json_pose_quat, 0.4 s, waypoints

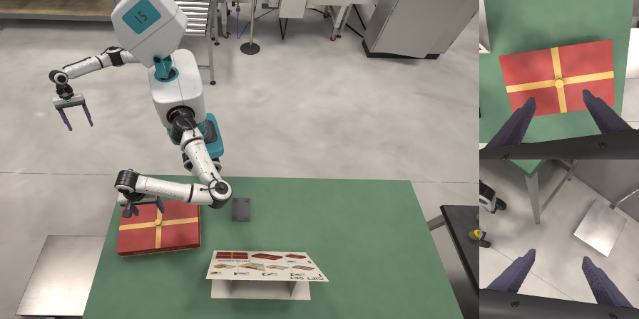R 580 -136 957, 5 35 -93, 98 15 11, 89. L 254 472 1032, 0 0 -100, 99 -15 0, 90. Base. Camera 23 923 2017, -16 -51 -84, -96 27 2
{"right": {"position": [0.580, -0.136, 0.957], "rotation": [0.097, -0.633, -0.753, -0.153], "gripper": 0.089}, "left": {"position": [0.254, 0.472, 1.032], "rotation": [0.001, 0.758, 0.652, 0.000], "gripper": 0.090}, "base": [0.000, 0.000, 0.000]}

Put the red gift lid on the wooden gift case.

{"right": {"position": [0.579, -0.136, 0.957]}, "left": {"position": [0.254, 0.472, 1.035], "rotation": [0.001, 0.758, 0.652, -0.001]}}
